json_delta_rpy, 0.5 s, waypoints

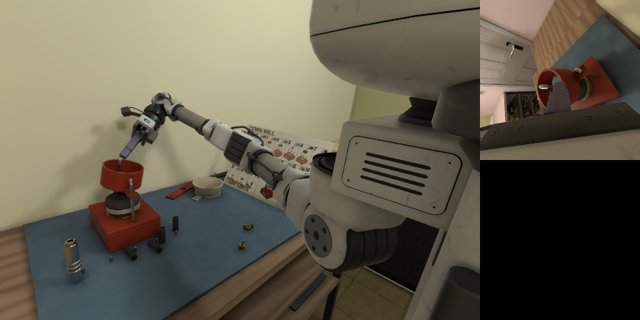R 868 89 1135, -27 74 -62, 78 -21 -59, 0. Base. Camera 140 353 1362, 65 -69 -30, -71 -70 7

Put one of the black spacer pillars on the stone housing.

{"arm": {"position": {"x": -3.6, "y": 5.8, "z": -16.4}, "rotation": {"roll": -0.6, "pitch": 1.2, "yaw": 0.6}}, "base": {"forward": 0.0, "left": 0.5, "turn_left": 0.0}}
